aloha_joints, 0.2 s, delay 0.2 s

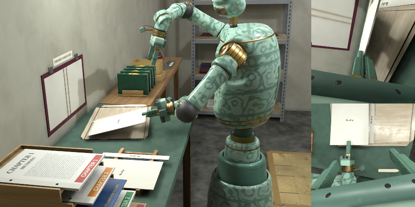R joints 129 6 -101 92 -100 88 -144, 463 57 340, 28 12 -95, 38 -93 0, 110. L joints 48 37 -92 117 2 -113 46, 484 161 83, 96 16 -23, -23 -4 -97, 1. Torso joints 336. Base. Camera 34 1959 749, 20 -93 -31, -98 -20 -3
[0.846, 0.643, -1.605, 2.045, 0.033, -1.973, 0.811, 0.01, 2.245, 0.110, -1.755, 1.602, -1.744, 1.542, -2.521, 1.00, 0.336, 0.000, 0.000, 0.000]

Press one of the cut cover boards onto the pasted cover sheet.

[0.854, 0.638, -1.604, 2.012, 0.031, -1.948, 0.814, 0.00, 2.244, 0.110, -1.755, 1.601, -1.744, 1.541, -2.522, 1.00, 0.336, 0.000, 0.000, 0.000]
